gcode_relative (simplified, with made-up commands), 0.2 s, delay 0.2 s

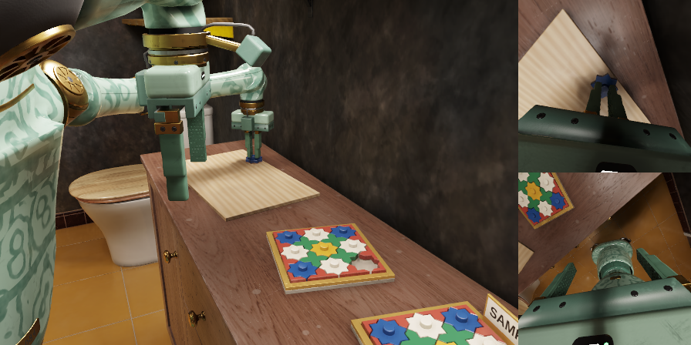R 412 3 1000, 0 0 -100, 0 -100 0, 110. L 447 688 791, 0 0 -100, 94 -34 0, 13. Base. Camera 515 -450 1169, -4 93 -36, 100 4 -3

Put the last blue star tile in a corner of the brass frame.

T2 G91 G1 X0.2 Y0.1 Z2.0 A0.0 B0.0 C0.0 S0.0
